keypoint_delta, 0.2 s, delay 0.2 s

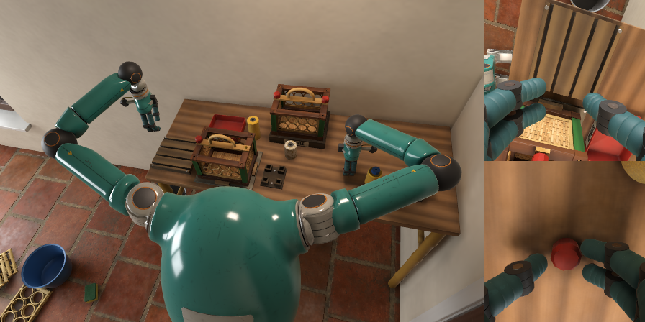R 267 1074 701, 1 100 -1, -13 -1 -99, 28, tips 0 -23 146, 12 21 147, -12 22 147. L -434 868 820, 0 100 0, 3 0 100, 30, tips 0 24 145, 12 -23 147, -12 -23 146. Base. Camera 1106, -10 81 58, 99 13 0

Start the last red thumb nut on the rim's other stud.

R500511501498500477504500522t500504500i500492500m500496500 L558499487467500493536500505t500500500i500500500m500500500 B500500500
